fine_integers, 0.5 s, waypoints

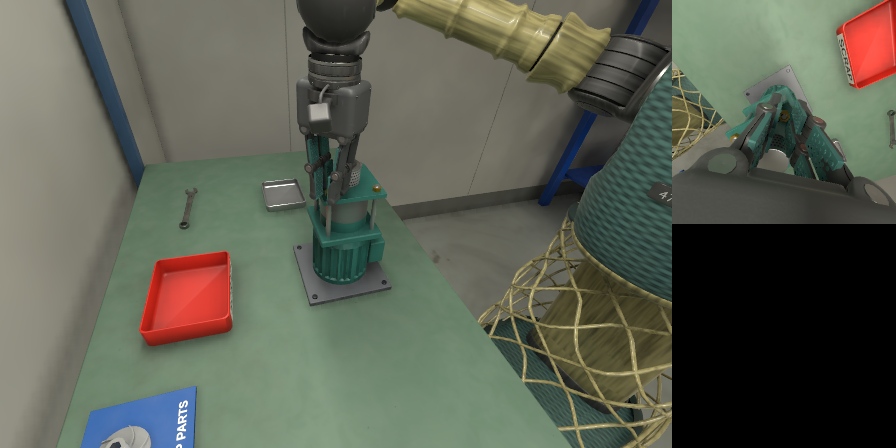R 687 -225 985, 0 0 -100, 59 -81 0, 16. Camera 869 151 1234, -37 -70 -61, -90 43 5
68691,-22457,98451,29858,9664,-42,1607

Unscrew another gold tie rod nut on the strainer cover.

68649,-22427,98480,30797,-6223,-81,1610
